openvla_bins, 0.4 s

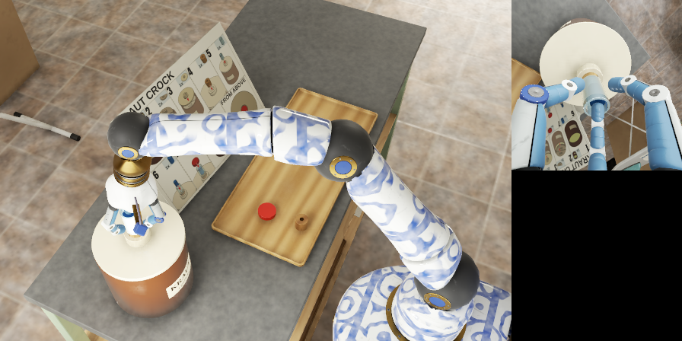R -236 94 1084, -17 59 79, -96 -29 1, 34, tips 0 -25 146, 22 12 146, -21 14 146. Base. Camera 2068, -2 -60 -80

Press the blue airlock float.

127 127 126 128 128 128 61 128 128 128 128 128 129 128 127 129 128 128 128
